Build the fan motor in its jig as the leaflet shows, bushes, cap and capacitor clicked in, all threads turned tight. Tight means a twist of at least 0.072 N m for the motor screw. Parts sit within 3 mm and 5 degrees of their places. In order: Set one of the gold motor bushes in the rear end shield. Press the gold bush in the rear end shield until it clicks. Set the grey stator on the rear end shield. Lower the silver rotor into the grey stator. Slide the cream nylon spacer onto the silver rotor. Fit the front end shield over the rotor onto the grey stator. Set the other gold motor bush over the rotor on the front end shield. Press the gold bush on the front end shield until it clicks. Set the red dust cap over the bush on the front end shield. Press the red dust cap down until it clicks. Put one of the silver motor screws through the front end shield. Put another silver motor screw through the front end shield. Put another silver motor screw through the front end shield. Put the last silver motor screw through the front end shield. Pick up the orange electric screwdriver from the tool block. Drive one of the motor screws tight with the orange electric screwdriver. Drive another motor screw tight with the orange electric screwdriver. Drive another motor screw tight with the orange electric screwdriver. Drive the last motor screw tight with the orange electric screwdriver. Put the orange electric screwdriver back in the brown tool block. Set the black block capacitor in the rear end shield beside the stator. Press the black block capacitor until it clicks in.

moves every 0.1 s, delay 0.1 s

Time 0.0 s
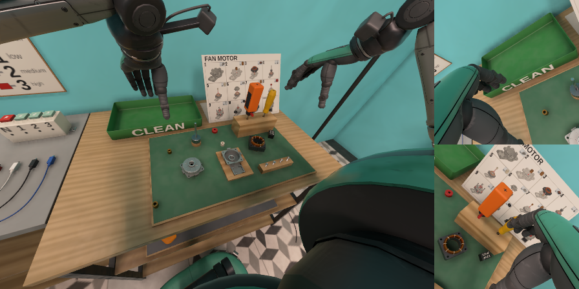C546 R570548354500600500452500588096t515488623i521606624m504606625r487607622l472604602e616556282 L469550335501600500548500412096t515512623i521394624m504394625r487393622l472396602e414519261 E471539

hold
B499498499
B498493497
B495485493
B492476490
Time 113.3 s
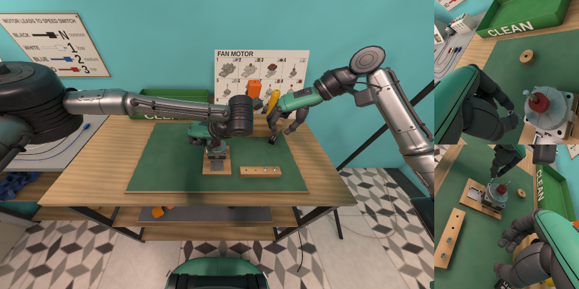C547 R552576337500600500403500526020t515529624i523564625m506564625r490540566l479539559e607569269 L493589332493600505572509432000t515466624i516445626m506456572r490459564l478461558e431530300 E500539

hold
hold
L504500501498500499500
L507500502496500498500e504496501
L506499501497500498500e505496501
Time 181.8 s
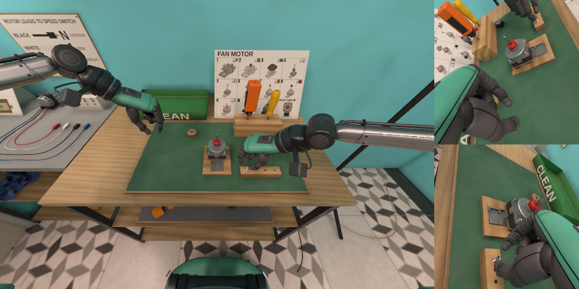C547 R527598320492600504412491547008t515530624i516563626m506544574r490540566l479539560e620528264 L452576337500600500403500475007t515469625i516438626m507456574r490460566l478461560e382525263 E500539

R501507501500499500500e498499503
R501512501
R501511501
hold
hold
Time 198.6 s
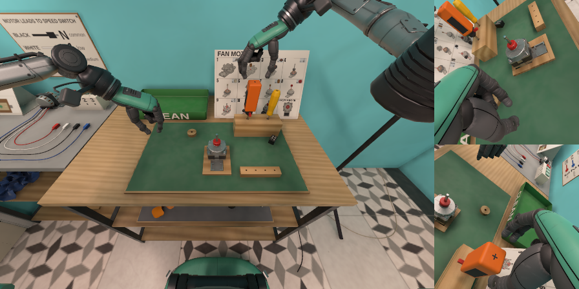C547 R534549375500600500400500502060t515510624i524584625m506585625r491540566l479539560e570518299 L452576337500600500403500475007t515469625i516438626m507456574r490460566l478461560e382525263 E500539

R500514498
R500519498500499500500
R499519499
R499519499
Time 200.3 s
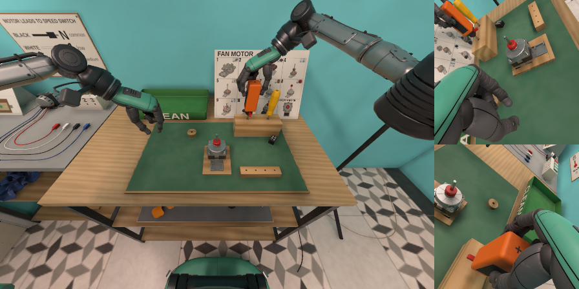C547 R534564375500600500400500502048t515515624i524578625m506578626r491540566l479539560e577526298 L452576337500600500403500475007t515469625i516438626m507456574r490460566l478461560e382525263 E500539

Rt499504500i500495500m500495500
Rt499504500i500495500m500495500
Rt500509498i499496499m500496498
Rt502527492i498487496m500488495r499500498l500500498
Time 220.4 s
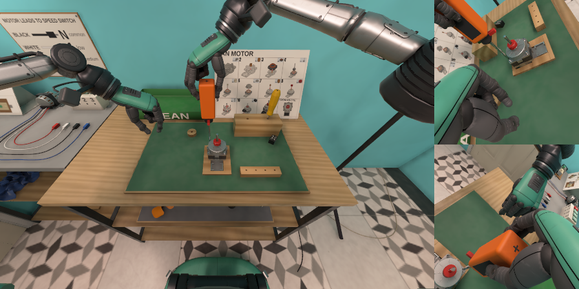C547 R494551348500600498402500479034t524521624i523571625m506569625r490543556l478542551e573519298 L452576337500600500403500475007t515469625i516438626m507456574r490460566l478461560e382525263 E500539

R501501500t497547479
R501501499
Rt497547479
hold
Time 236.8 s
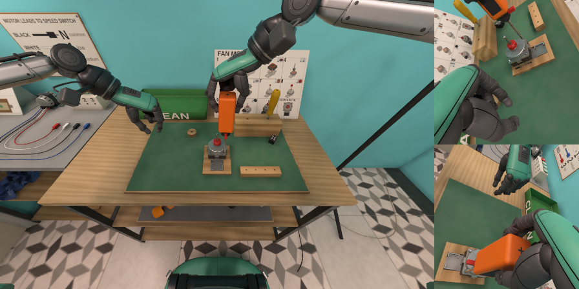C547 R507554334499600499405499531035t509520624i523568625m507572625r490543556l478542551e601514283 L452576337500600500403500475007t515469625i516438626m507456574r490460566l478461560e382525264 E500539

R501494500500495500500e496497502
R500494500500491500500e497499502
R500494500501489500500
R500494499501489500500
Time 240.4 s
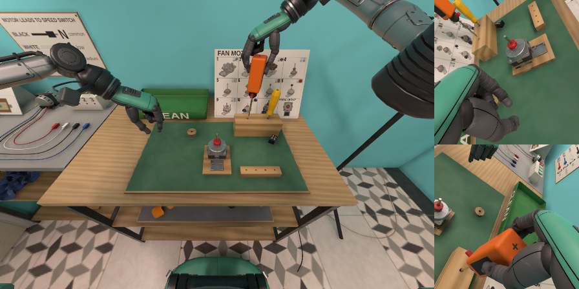C547 R534545376498600500400498507033t531521624i522571625m506567625r490543556l478542551e569517298 L452576336500600500403500475007t515469625i516438626m507456574r490460566l478461560e382525263 E500539

R499505503
R499507503m499482491
R500507502
R499511500
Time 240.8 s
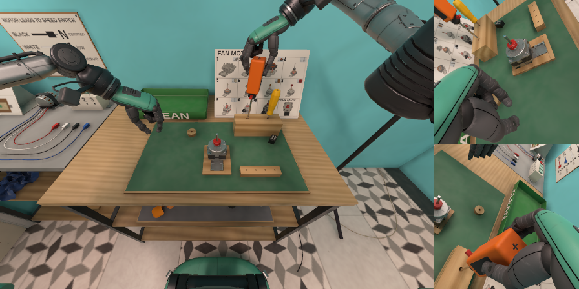C547 R533547377498600500400498507033t531521624i522571625m506567625r490543556l478542551e567518299 L452576336500600500403500475007t515469625i516438626m507456574r490460566l478461560e382525263 E500539

R500516499
R500521499e514508499
R501523499e514508499
R500522500e510509499
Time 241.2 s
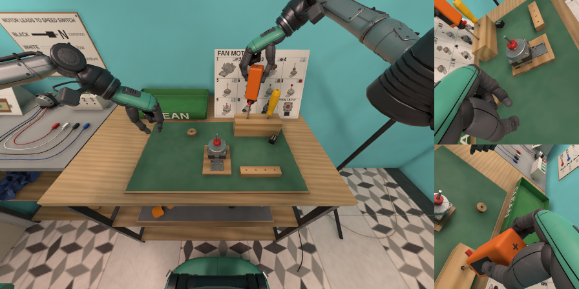C547 R533554377499600500400499507032t531521624i522571625m506567624r490543556l478542551e571521299 L452576336500600500403500475007t515469625i516438626m507456574r490460566l478461560e382525263 E500539

R500520501e505509500
R500514501
R500508501t497536487i499481494m500486494
R500504500t498513498i500493499m500495499
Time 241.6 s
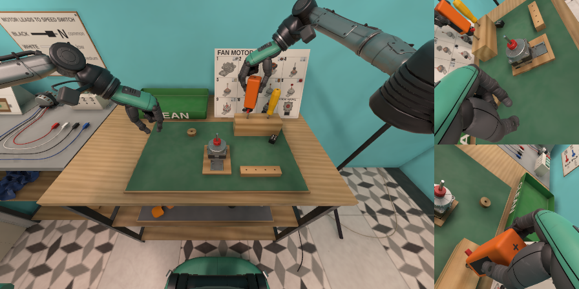C547 R533562377499600500400499507032t531522624i522571625m506567624r490543556l478542551e574524299 L452576336500600500403500475007t515469625i516438626m507456574r490460566l478461560e382525263 E500539

Rt499499500i500501500m500501500
Rt499499500i500501500m500501500
Rt499499500i500502500m500502500
Rt499499500i500502500m500502500
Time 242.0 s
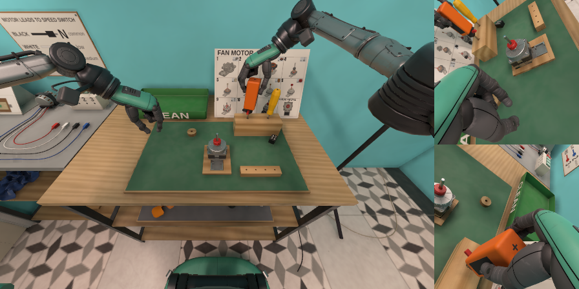C547 R533563378499600500400499507037t532519624i522573625m506568625r490543556l478542551e574524299 L452576336500600500403500475007t515469625i516438626m507456574r490460566l478461560e382525263 E500539

R500499500t497495500i500505500m500506500r500499501l500499501
Rt490496500i501505500m500506500r500500503
Rt488498500i501505500m500506500r500499504l501498505
R500500501t490495500i501508500m500509500r500498507l501499504
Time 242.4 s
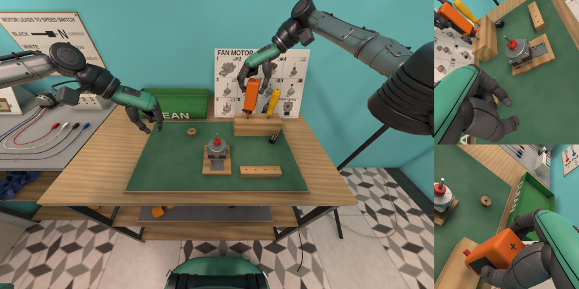C547 R533563378499600500400499507044t530516624i522577625m506573625r490542557l478541551e574524299 L452576336500600500403500475007t515469625i516438626m507456574r490460566l478461560e382525263 E500539

R500500502t494491500i500511500m500512500
R500500503t496492500i500508500r500499504l500500502
R500499503i500502500r500500502
Rr500500502l500500502
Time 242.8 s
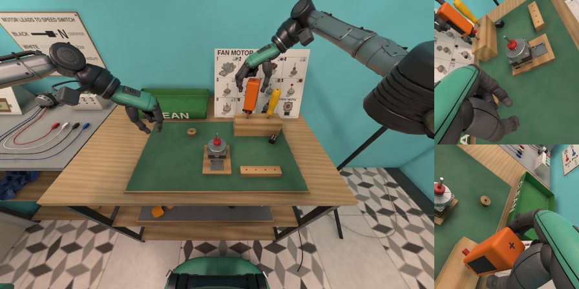C547 R533563378498600500400499507065t517507624i523589626m506586625r490540564l479540556e572525299 L452576336500600500403500475007t515469625i516438626m507456574r490460566l478461560e382525263 E500539

Rt499500500
Rl500500502
hold
hold
R500490499500505500500l501500501
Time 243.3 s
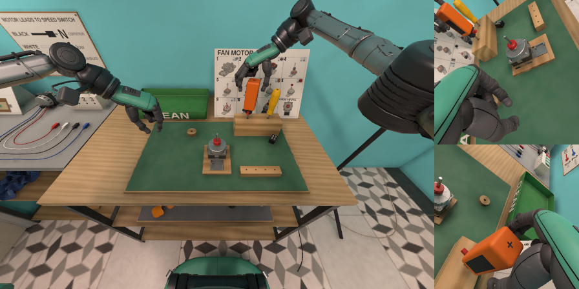C547 R533563379499600500400499507066t515506624i523588626m506587625r490540566l478539559e570525300 L452576336500600500403500475007t515469625i516438626m507456574r490460566l478461560e382525263 E500539

R500480498500509500500
R501473496500512500500
R501474492500512501500
R501477481500511501500
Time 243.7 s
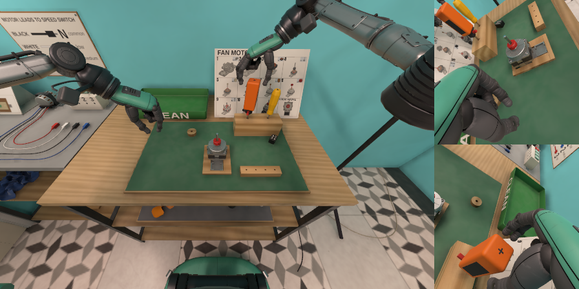C547 R533557378499600500402499517066t515506624i523588626m506587625r490540566l479539560e576521298 L452576336500600500403500475007t515469625i516438626m507456574r490460566l478461560e382525263 E500539

R502481469500510500500e548488476
R507490457500510500500e555489468
R512500452500511500500e555494463
R516509452499511501500e549501462
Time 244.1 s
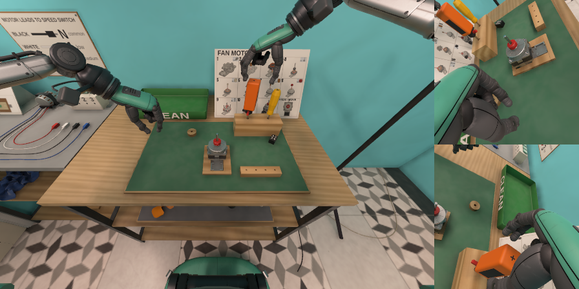C547 R535550365499600501406498534066t515506624i523588626m506587625r490540566l479539560e594517289 L452576336500600500403500475007t515469625i516438626m507456574r490460566l478461560e382525263 E500539

R516512457499510501500
R513511467499507500500
R509509476499505500500
R505504488
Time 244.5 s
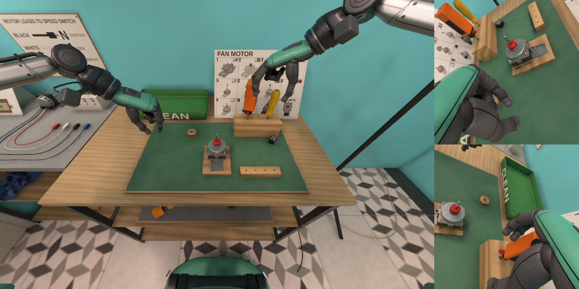C547 R541554350498600501411498546066t515506624i523588626m506587625r490540566l479539560e611519275 L452576337500600500403500475007t515469625i516438626m507456574r490460566l478461560e382525264 E500539

R502502495
R500500499
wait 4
Rt500498500i499503500m500495499
Rt500492501i497509501m499478490
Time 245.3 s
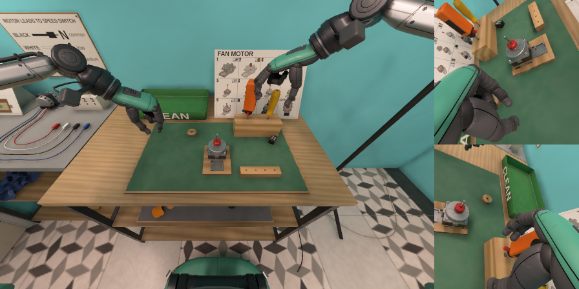C547 R542555348498600500412498547066t515506624i523588626m506587625r490540566l479539560e614519272 L452576337500600500403500475007t515469625i516438626m507456574r490460566l478461560e382525263 E500539

Rt500486500i494514499m499464472
Rt500485499i493513498m500465460
Rt500490498i497508498m500480464
Ri497504499m501493479
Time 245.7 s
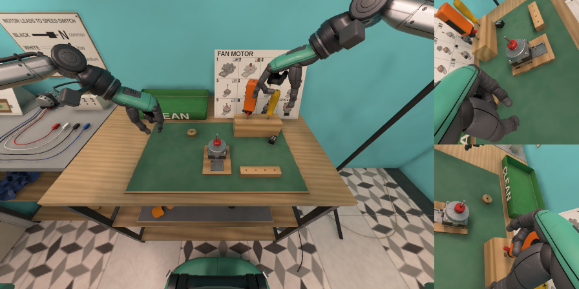C547 R542555348498600500412498547068t515492624i518602625m505550597r490540566l479539560e614519272 L452576337500600500403500475007t515469625i516438626m507456574r490460566l478461560e382525263 E500539

hold
Rm501500496
Rm500500498
hold
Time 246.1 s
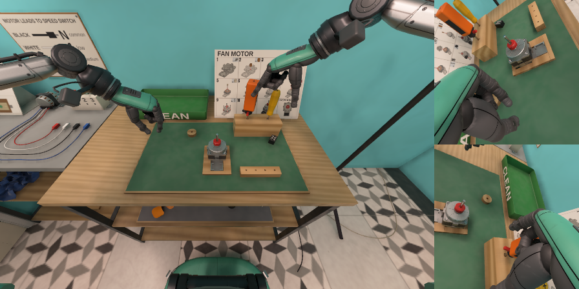C547 R542555348498600500412498547071t515488623i515604624m506543575r490540566l479539560e614519272 L452576337500600500403500475007t515469625i516438626m507456574r490460566l478461560e382525263 E500539

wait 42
R503506500503501498500t500510501i500495501
R506513500505501497500t500515501i500490501
R510520500507501495500t500515501i500488501
R512524501509502494500t500513500i500492499
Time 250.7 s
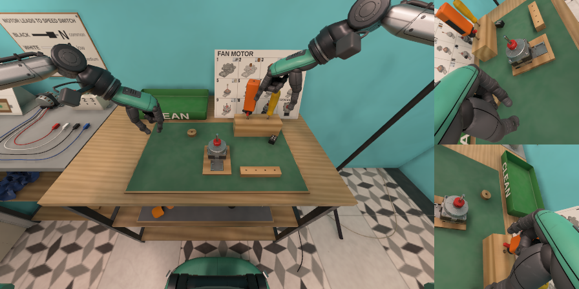C547 R544558348501600505412499548054t515500624i515595626m506543575r490540566l479539560e615520270 L452576337500600500403500475007t515469625i516438626m507456574r490460566l478461560e382525263 E500539

R512527501510502494500t500514500i500492499
R512527500510502494500t500514500i500490500
R512527500510502494500t500506500i500488500e508504489
R512528500511502493500t500502500i500489500
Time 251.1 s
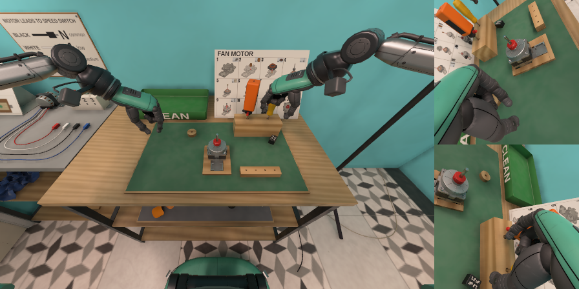C547 R549569349510598518414500550032t515516624i515583626m506543575r490540566l479539560e619524266 L452576337500600500403500475007t515469625i516438626m507456574r490460566l478461560e382525263 E500539

R513528501511502493500t500502500i500495500
R512528501510502494500t500502500i500497500
R512528502510502494500t500503500
R511528502510502493500t501507499i501490498m500500499r500500499l500500499
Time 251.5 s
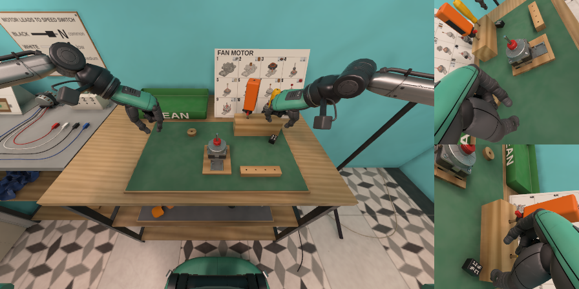C547 R554578350519594530415500553026t515518624i515575626m506543575r490540566l479539560e621526261 L452576336500600500403500475007t515469625i516438626m507456574r490460566l478461560e382525263 E500539

R508525503509501494500t500501500i500499500m500501500r499500500l500499500
R506522504508501495500r499500500
R505518505507501496500r500500501l500500501
R504516504506501496500
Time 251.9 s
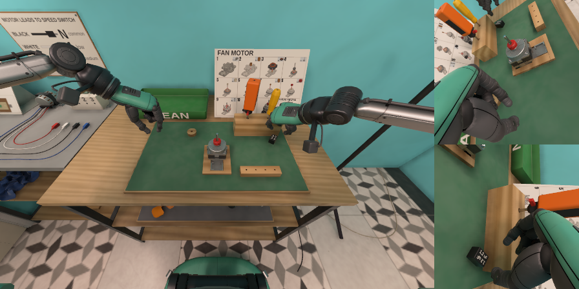C547 R558590352528587542416500554023t515520624i516573626m506544574r489540566l479539560e623529260 L452576336500600500403500475007t515469625i516438626m507456574r490460566l478461560e382525263 E500539

R503514504506501496500m500499500
R501513505506501496500
R501513506505501497500
R501513506505501497500
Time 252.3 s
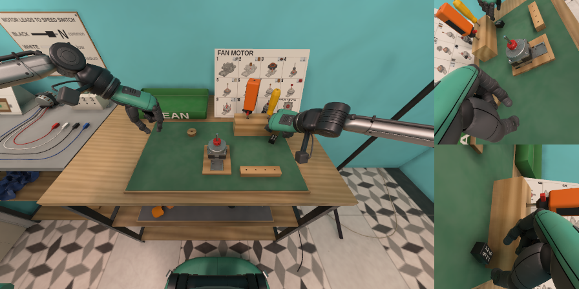C547 R559595354533581548417500556024t515520624i516574626m506543574r490540567l479539560e622532261 L452576336500600500403500475007t515469625i516438626m507456574r490460566l478461560e382525263 E500539

R500512505505501497500
R500511504504501497500
R500506503503500498500e498499504
Re499497502
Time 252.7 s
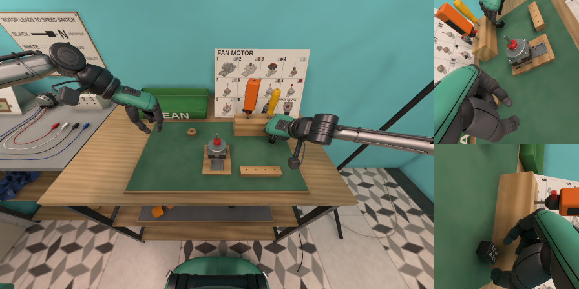C547 R560600356537577552418501557024t515520624i516574626m506543574r490540567l479539560e621535263 L452576336500600500403500475007t515469625i516438626m507456574r490460566l478461560e382525263 E500539

hold
hold
hold
R501506504500501501500
R501512507500502501500
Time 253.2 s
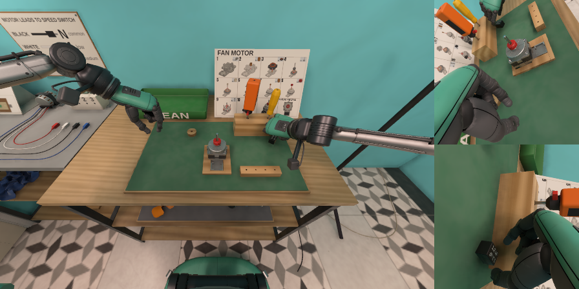C547 R559600356537576553417500556024t515520624i516574626m506543574r490540567l479539560e621534264 L452576336500600500403500475007t515469625i516438626m507456574r490460566l478461560e382525263 E500539

R501516507
R500514504500501500500
R500509501
hold
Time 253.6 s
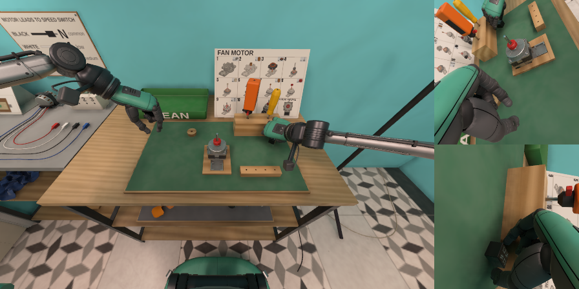C547 R560606359537577552419500558024t515520624i516574626m506543574r490540567l479539560e619536266 L452576336500600500403500475007t515469625i516438626m507456574r490460566l478461560e382525263 E500539

hold
Rt500503500i500497500
Rt500505500i500495500
Rt500505500i500495500
Rt500504500i500494500
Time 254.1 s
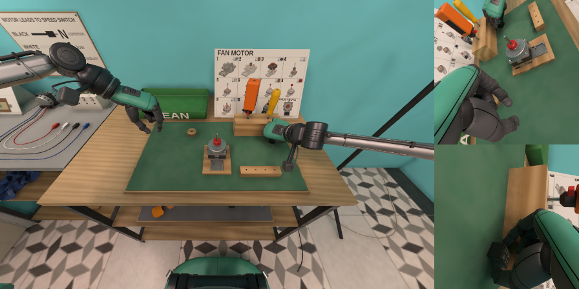C547 R560606359537577552419500558020t515522624i516571626m506543574r490540567l479539560e619537266 L452576336500600500403500475007t515469625i516438626m507456574r490460566l478461560e382525263 E500539

Rt500504500i500494500
Rt500504500i500494500
Rt500504500i500494500
Rt500502500
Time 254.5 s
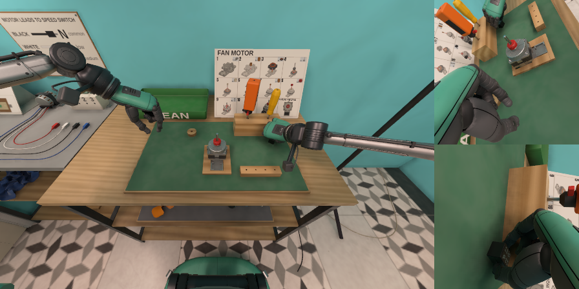C547 R560606359537577552419500558012t515527624i516565626m506543574r490540567l479539560e619537266 L452576336500600500403500475007t515469625i516438626m507456574r490460566l478461560e382525263 E500539

Rt500505499i500494498m500500499r500500499l500500499
Rt500511497i501489496m500500497r500500497l501500497
Rt501515496i502486495
Rm500500497r500500497l501501497
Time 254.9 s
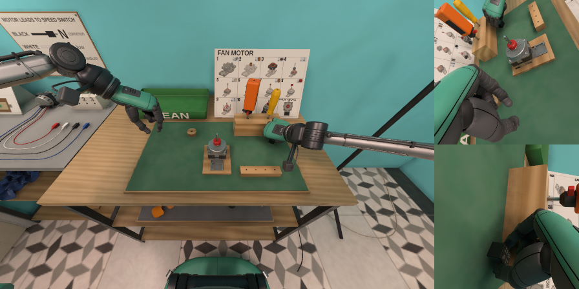C547 R560606359537577552419500558010t515528624i515562625m506543572r490540565l479539558e619537266 L452576336500600500403500475007t515469625i516438626m507456574r490460566l478461560e382525263 E500539

Rt501516496i502486496m500500497r500500497l501500497
Rm500500497r500500497l500500498
Rm500500497r500500497l500500498
hold
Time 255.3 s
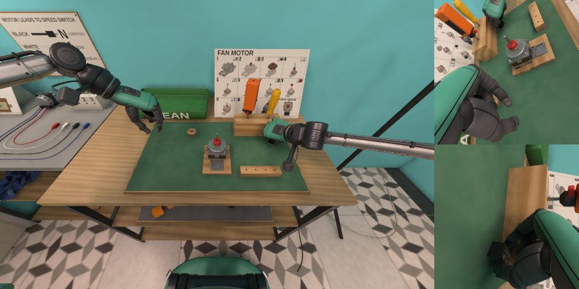C547 R560606359537577552419500558009t515529624i515562626m506543569r490540561l479540555e619537266 L452576336500600500403500475007t515469625i516438626m507456574r490460566l478461560e382525263 E500539

R500496498t501514496i502485495m500500497r500501497l500501498
R499490496
R497487492500505500500i503485495m500500497r500501498l500501498
R494490489499512500500
R491494488499517500500t501515496m500501498r500501498
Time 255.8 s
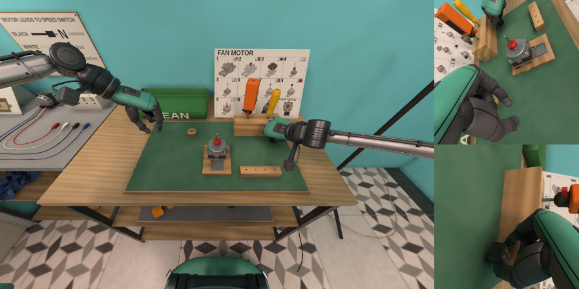C547 R560603357538577551420500560009t515529624i515562626m506544565r490541558l478541553e620536265 L452576336500600500403500475007t515469625i516438626m507456574r490460566l478461560e382525263 E500539

R489495489500518500500m500501498l500501499
R488497490500519499500
R486498491500519499500m500501499r499501499
R484499492500519499500
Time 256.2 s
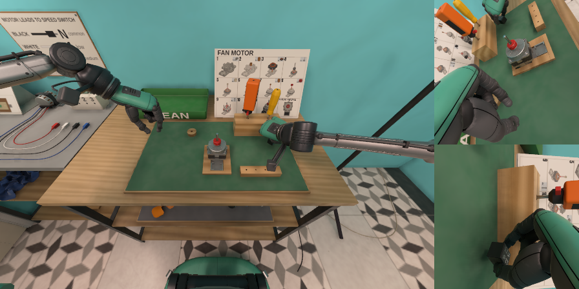C547 R556601352549577540437500578010t515529624i516562626m506545563r490542556l478542551e616537271 L452576336500600500403500475007t515469625i516438626m507456574r490460566l478461560e382525263 E500539

R483499494500518500500e475502527
R483500495500519500500e472502528
R483500496500519500500
R482502495500519499500
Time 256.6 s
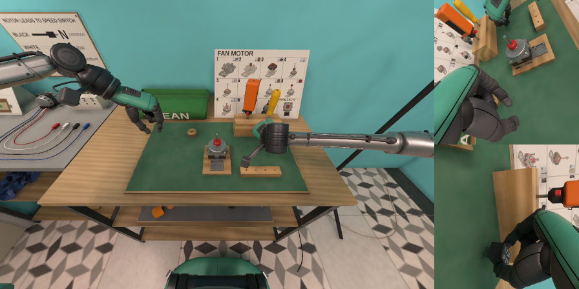C547 R550601349558577526459500591010t515529624i516562626m506545562r490542556l478542551e607539281 L452576337500600500403500475007t515469625i516438626m507456574r490460566l478461560e382525263 E500539

R483500496500518499500
R484501496500518499500
R486503496500516500500
R490505497500512500500
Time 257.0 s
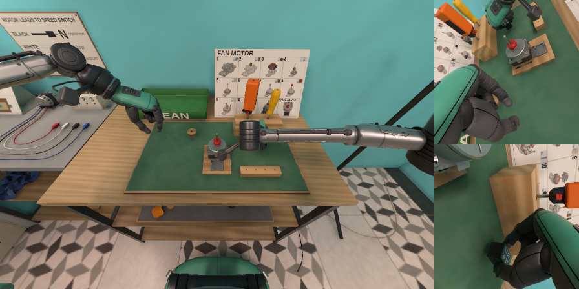C547 R543602347563577510484500599010t515529624i516562626m506545562r490542556l478542551e595542290 L452576336500600500403500475007t515469625i516438626m507456574r490460566l478461560e382525263 E500539

R494507498500506500500t502515496r500501500
R498508500
R500509500
R500507500
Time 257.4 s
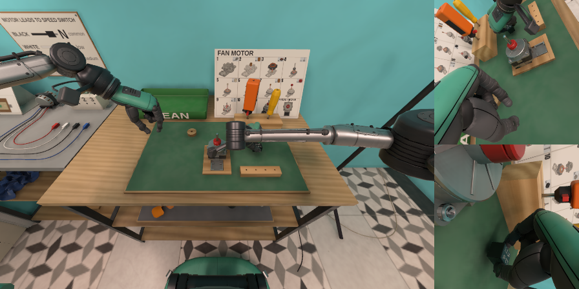C547 R540605346564577503495500600010t515529625i516562626m506545562r490543556l478542551e589545293 L452576336500600500403500475007t515469625i516438626m507456574r490460566l478461560e382525263 E500539

hold
Rt501508498i500492498
Rt500501500i500500501
Rt500499500i500501500
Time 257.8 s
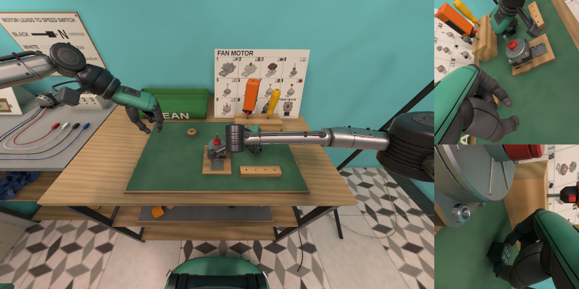C547 R540606346564577503495500600010t515528625i516562626m506545562r490543556l478542551e589546293 L452576336500600500403500475007t515469625i516438626m507456574r490460566l478461560e382525263 E500539

Rt500498500i501501499
Rt500498500i500502499
Rt500498500i500502500
Rt500493500i499509500m500499504r500498503l501498502
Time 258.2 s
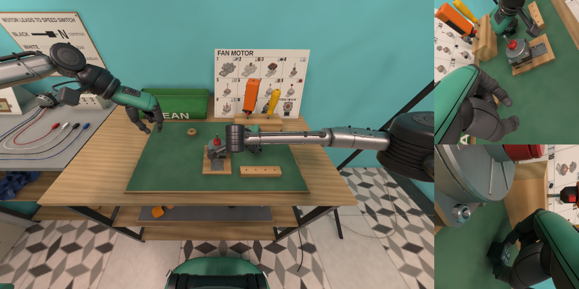C547 R540606346564577503495500600014t515526625i516565626m506545562r490543556l478542551e589546293 L452576336500600500403500475007t515469625i516438626m507456574r490460566l478461560e382525263 E500539

Rt500490500i499512500m500498507r500497504l500499503
Rt500493500m500498507r500498507l501498506
Ri500504500m500500506l500500504
Rm500500505r500500504l500500502
